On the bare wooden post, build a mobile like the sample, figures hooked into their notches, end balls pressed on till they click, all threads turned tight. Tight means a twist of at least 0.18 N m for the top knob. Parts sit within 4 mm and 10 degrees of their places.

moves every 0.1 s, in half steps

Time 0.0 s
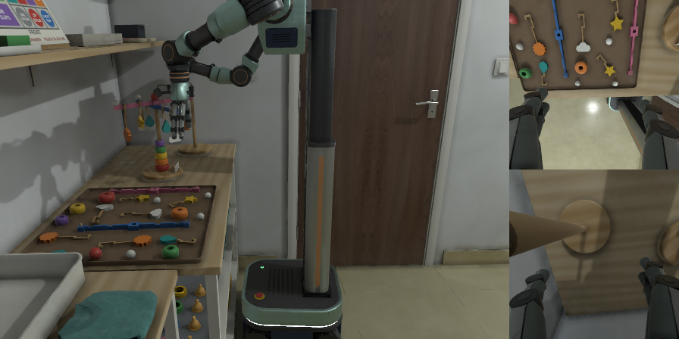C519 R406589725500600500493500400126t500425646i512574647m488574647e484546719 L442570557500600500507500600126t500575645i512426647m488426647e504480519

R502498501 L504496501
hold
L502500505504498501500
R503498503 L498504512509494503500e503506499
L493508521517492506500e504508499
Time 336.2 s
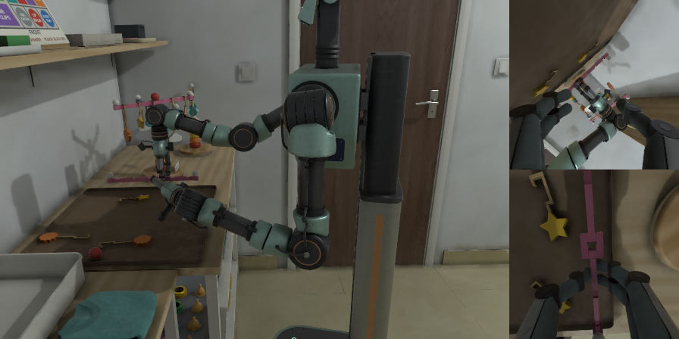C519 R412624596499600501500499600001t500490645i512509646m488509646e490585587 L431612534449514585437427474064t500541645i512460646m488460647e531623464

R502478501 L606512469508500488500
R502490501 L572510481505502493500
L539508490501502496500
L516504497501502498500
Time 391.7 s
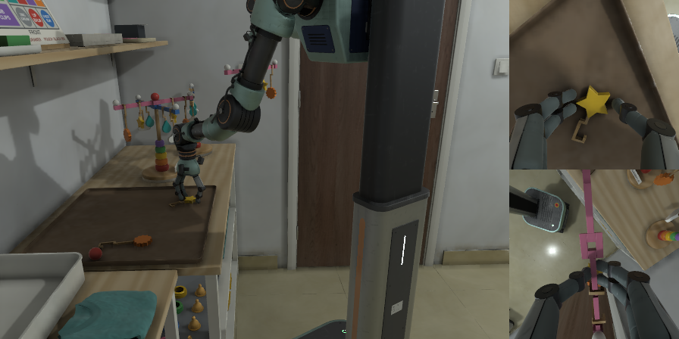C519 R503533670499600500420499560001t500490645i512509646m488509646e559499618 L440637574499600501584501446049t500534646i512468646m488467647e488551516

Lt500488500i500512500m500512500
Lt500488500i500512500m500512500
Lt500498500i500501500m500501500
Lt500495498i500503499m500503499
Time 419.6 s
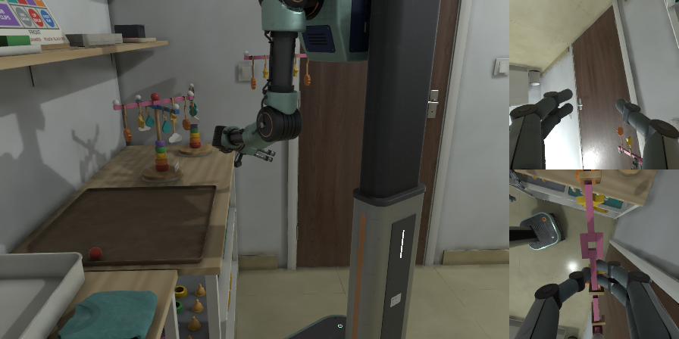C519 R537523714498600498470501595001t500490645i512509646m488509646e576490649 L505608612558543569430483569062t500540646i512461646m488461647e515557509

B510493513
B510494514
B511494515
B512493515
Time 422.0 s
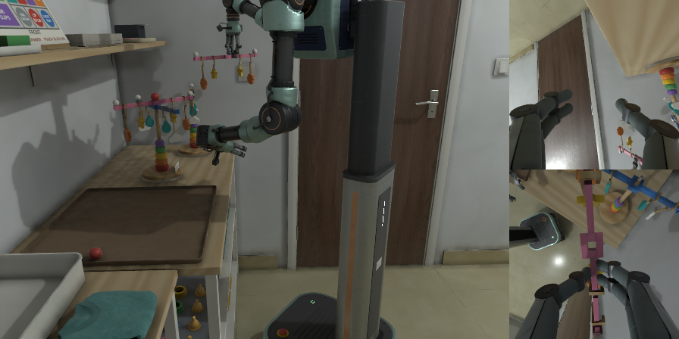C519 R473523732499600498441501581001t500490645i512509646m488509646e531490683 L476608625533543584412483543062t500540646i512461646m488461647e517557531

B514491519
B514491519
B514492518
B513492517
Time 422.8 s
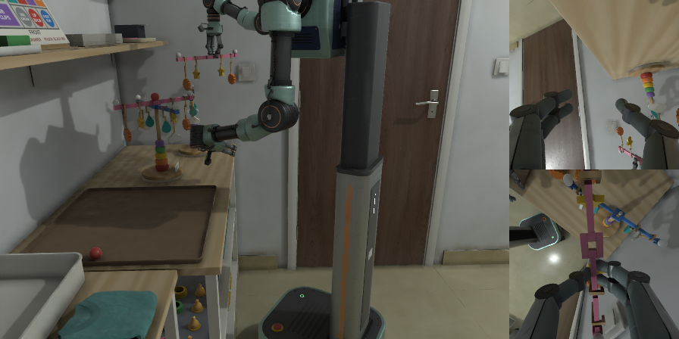C519 R452524733499600498433501574001t500490645i512509646m488509646e514490691 L465608628524543587407483534062t500540646i512461646m488461647e517557538

B511493515
B511494514
B511494513
B510494513
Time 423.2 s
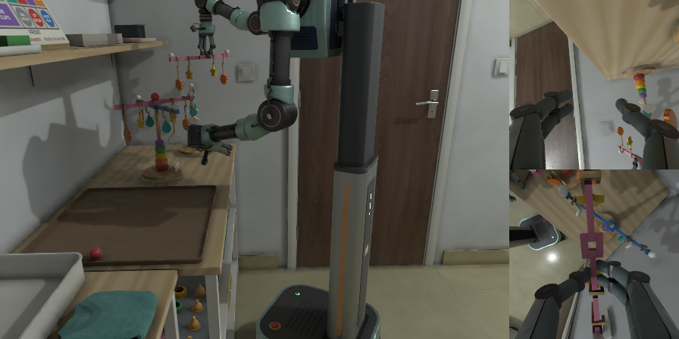C519 R443523733499600498430501571001t500490645i512509646m488509646e507490693 L461608628520543588406483530062t500540646i512461646m488461647e516557541

B509494512
B508495511
B508496510
B507496510
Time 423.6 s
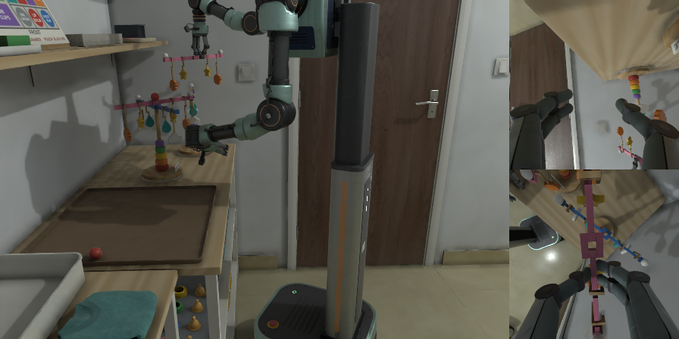C519 R436523733499600498427501569001t500490645i512509646m488509646e502490695 L457608629517543588405483527062t500540646i512461646m488461647e516557543

B506496509
B506496508
B506497507
B504497505
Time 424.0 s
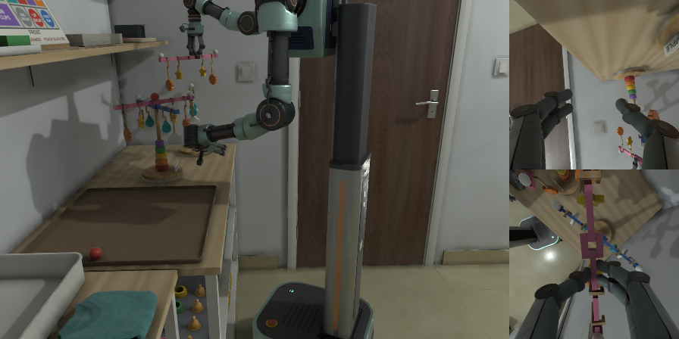C519 R431523732500600498426501567001t500490645i512509646m488509646e497490696 L455608629515543589405483524062t500540646i512461646m488461647e515557545

B503498504
B503498504
B502499503
B501499502
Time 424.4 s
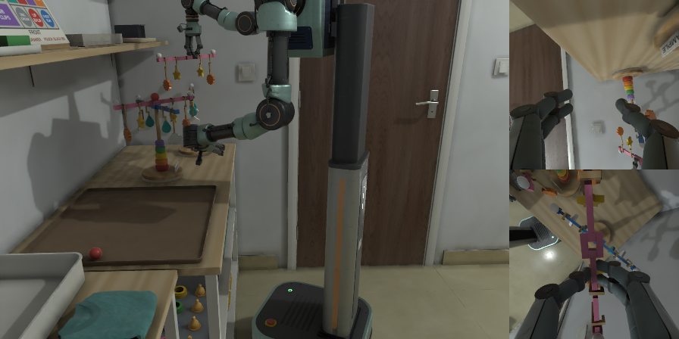C519 R428523732500600498425501566001t500490645i512509646m488509646e496490697 L454608629514543589404483523062t500540646i512461646m488461647e515557546

hold
hold
hold
hold
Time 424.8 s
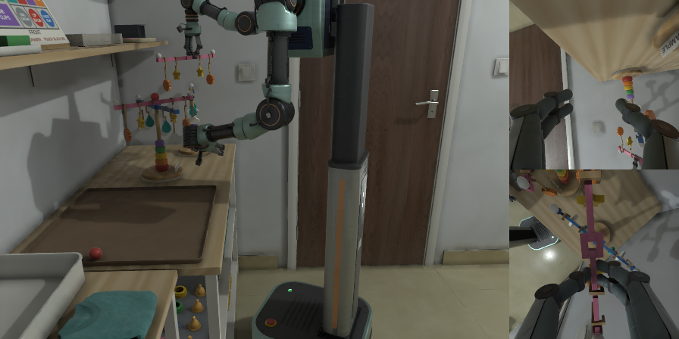C519 R428523732500600498425501566001t500490645i512509646m488509646e495490697 L454608629514543589404483523062t500540646i512461646m488461647e515557546

hold
R503500497500502500500
R505502498500504500500
R505508498500508500500
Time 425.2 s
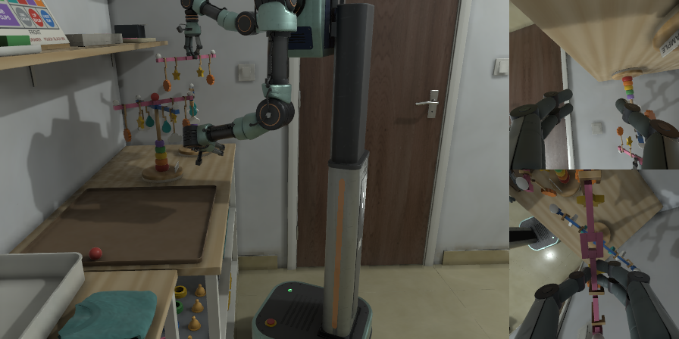C519 R428524732500600498426501567001t500490645i512509646m488509646e495490697 L454608629514543589404483523062t500540646i512461646m488461647e515557546

R506510500499510502500
R506516500499514502500
R508522501500520500500
R508530501502524501500
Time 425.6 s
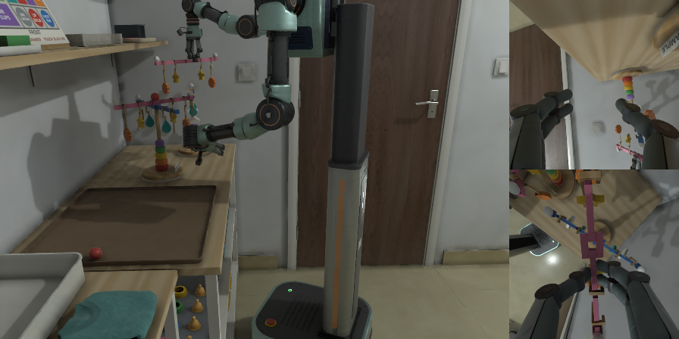C519 R429528732499600498434501575001t500490645i512509646m488509646e496494697 L454608629514543589404483523062t500540646i512461646m488461647e515557546

R508532501502528501500
R509536499499530502500
R509538499499532502500
R509540499500532500500
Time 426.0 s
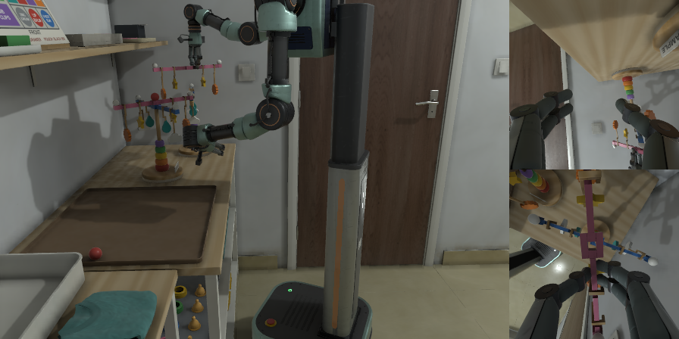C519 R430536733498600499452500587001t500490645i512509646m488509646e498501697 L454608629514543589404483523062t500540646i512461646m488461647e515557546

R510538497502532501500
R510538497502532501500
R508536494499528502500
R506532494499524502500
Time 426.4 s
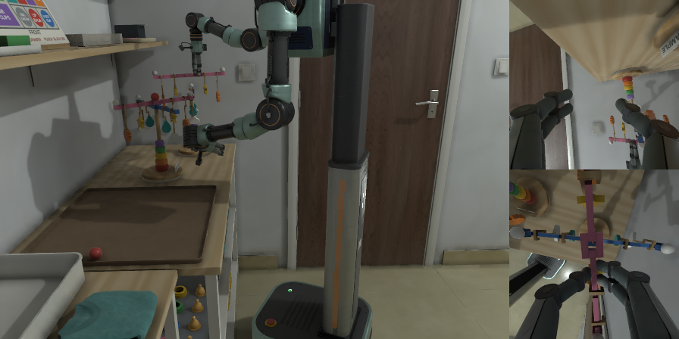C519 R431545732498600500472500596001t500490645i512509646m488509646e501507696 L454608629514543589404483523062t500540646i512461646m488461647e515557546

R508530496500522500500
R506522496500518500500m500480490
R506518496500512500500
R504514495502508501500
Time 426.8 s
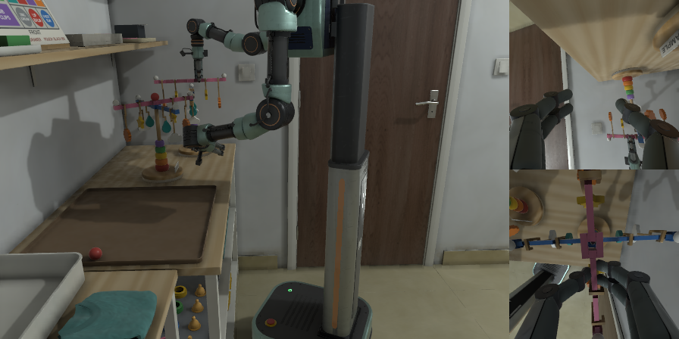C519 R432551732498600500486500599001t500490645i512509646m488509646e502511695 L454608629514543589404483523062t500540646i512461646m488461647e515557546

R503510497502506501500
R503504497
R503500497499502502500
hold
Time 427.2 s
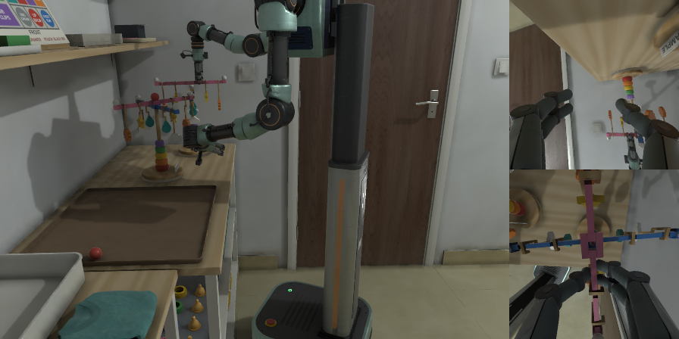C519 R432553732497600500489499599001t500490645i512509646m488509646e502512695 L454608629514543589404483523062t500540646i512461646m488461647e515557546

hold
R503496499500500500500
hold
hold
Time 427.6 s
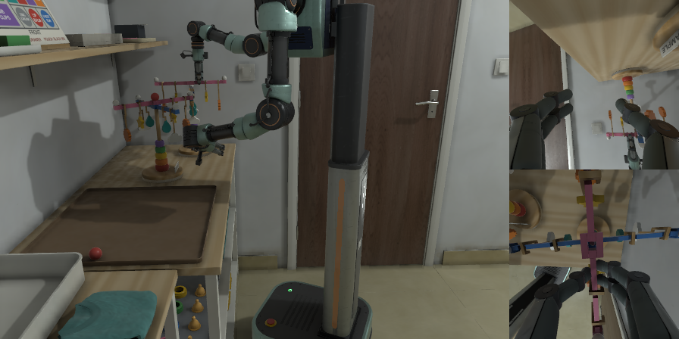C519 R432553732497600500489500599001t500490645i512509646m488509646e502512695 L454608629514543589404483523062t500540646i512461646m488461647e515557546

hold
hold
hold
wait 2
R503498499
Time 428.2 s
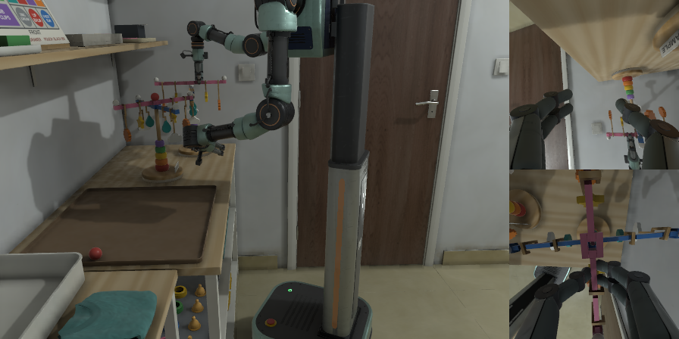C519 R432553732497600500489500599001t500490645i512509646m488509646e502512695 L454608629514543589404483523062t500540646i512461646m488461647e515557546

R503500499502500501500
R503502499
R503504497502500501500
R503506497
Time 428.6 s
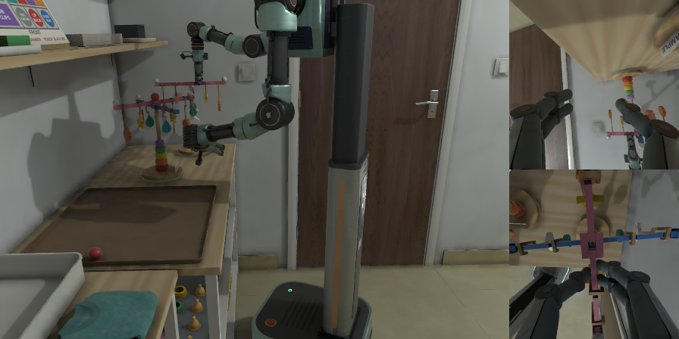C519 R432554732497600501489498599001t500490645i512509646m488509646e503513694 L454608629514543589404483523062t500540646i512461646m488461647e515557546

R503506499502500501500
R503510499
R503512499
R503512499
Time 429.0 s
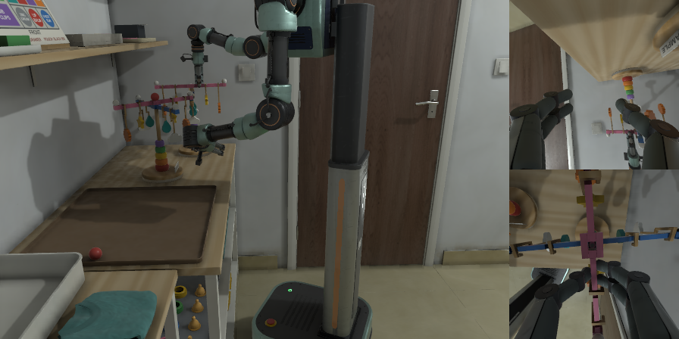C519 R432557732497600502489498599001t500490645i512509646m488509646e503514694 L454608629514543589404483523062t500540646i512461646m488461647e515557546

R503510499
R503508497
R503504497
hold
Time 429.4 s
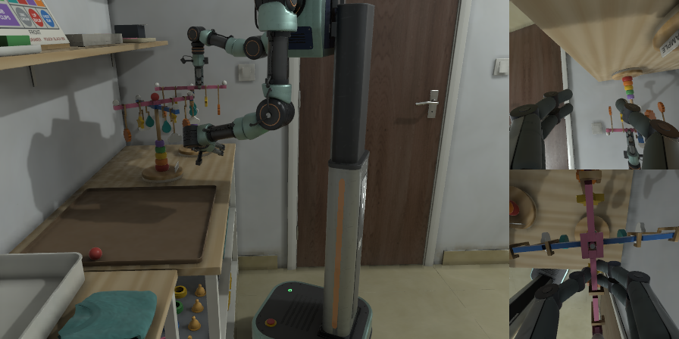C519 R432559732497600502489498599001t500490645i512509646m488509646e503514694 L454608629514543589404483523062t500540646i512461646m488461647e515557546

R503498499
hold
hold
hold
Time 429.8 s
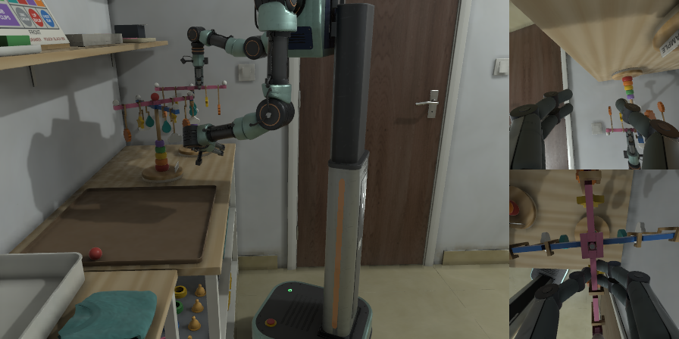C519 R432559732497600502489498599001t500490645i512509646m488509646e503514694 L454608629514543589404483523062t500540646i512461646m488461647e515557546

R503500499500498500500
R502502501500496500500
R504504501500494500500
R502506501500494500500
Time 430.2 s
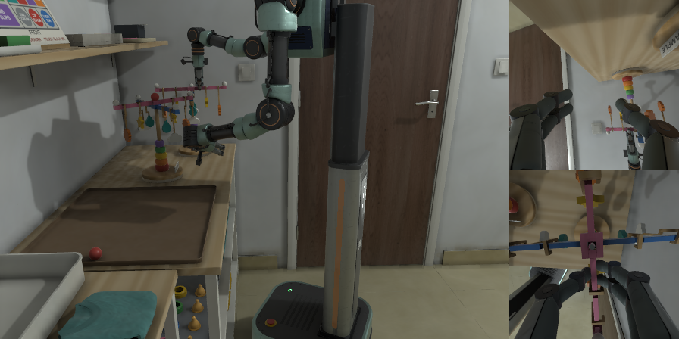C519 R432560732498600502486498599001t500490645i512509646m488509646e503514694 L454608629514543589404483523062t500540646i512461646m488461647e515557546

R503506499
R503502499
R503500499
hold
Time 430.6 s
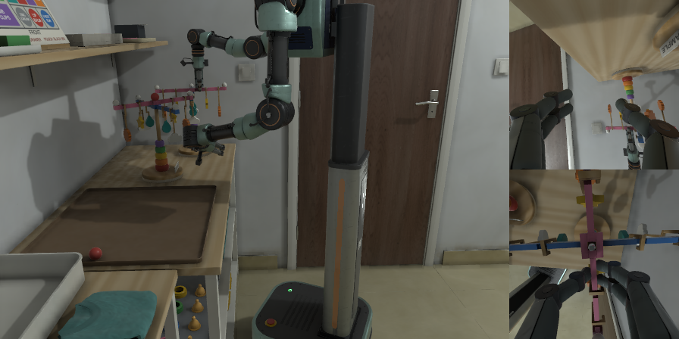C519 R432561732498600502485498599001t500490645i512509646m488509646e503514694 L454608629514543589404483523062t500540646i512461646m488461647e515557546

hold
hold
R503498499500498500500t500513494i500490495m500490495
Rt500501500i500499500m500499500
Rt500498500i500501500m500501500
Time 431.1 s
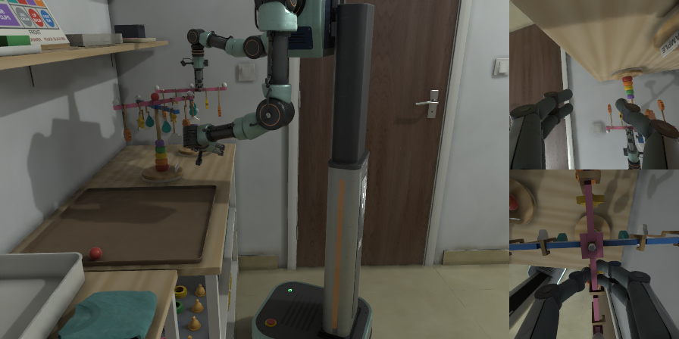C519 R432561732498600502484498599003t500489645i512510647m488510646e503514694 L454608629514543589404483523062t500540646i512461646m488461647e515557546

Rt500497500i500502500m500502500
R503498497t500497499i500503499m500503499
Rt500493500i500508500m500508500
Rt500493500i500509500m500508500
